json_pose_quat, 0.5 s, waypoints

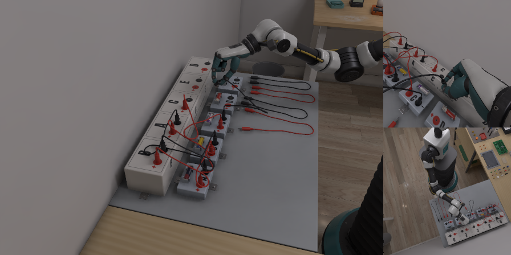R 651 -419 970, 43 15 -89, 89 -25 39, 1, tips 15 36 123, 16 58 124, 7 45 63, -10 43 56, -22 42 51. Base. Camera 1049 501 1576, -24 -74 -63, -95 33 -2
{"arm": {"position": [0.651, -0.419, 0.970], "rotation": [0.079, 0.758, 0.608, 0.222], "gripper": 0.001, "thumb": [0.015, 0.036, 0.123], "index": [0.016, 0.058, 0.124], "middle": [0.007, 0.045, 0.063], "ring": [-0.010, 0.043, 0.056], "little": [-0.022, 0.042, 0.051]}, "base": [0.000, 0.000, 0.000]}

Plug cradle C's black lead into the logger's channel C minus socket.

{"arm": {"position": [0.703, -0.444, 0.962], "rotation": [-0.075, 0.835, 0.406, 0.363], "gripper": 0.000, "thumb": [0.016, 0.042, 0.122], "index": [0.017, 0.052, 0.123], "middle": [0.007, 0.045, 0.064], "little": [-0.021, 0.041, 0.051]}}
